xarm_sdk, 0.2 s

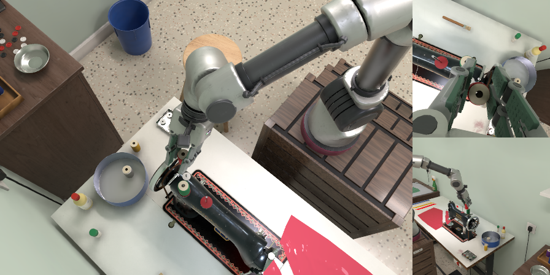R 697 -302 352, 47 6 -88, 12 -99 0, 27. Camera 854 -85 1138, -28 -24 -93, -66 75 0
arm.set_servo_cartesian([696.8, -302.1, 352.4, -179.8, -28.3, 6.9])
arm.set_gripper_position(203)

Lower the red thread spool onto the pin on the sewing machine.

arm.set_servo_cartesian([714.2, -247.4, 359.5, -179.8, -28.2, 8.5])
arm.set_gripper_position(130)
